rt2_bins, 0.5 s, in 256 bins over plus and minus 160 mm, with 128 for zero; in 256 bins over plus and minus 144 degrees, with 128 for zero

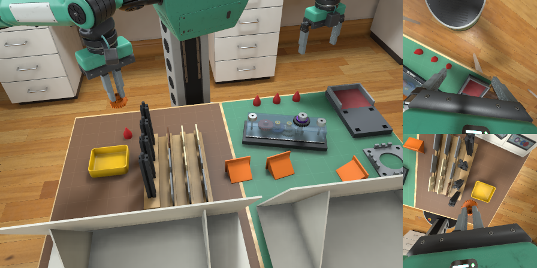R 490 -420 219, 0 1 -100, 18 -98 -1, 13. L 451 216 153, 0 0 -100, 0 100 0, 110. Camera 1158 -494 673, -67 29 -68, 43 90 -5

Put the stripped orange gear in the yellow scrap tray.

0 125 89 49 128 128 113 254 128 128 128 128 128 128 0
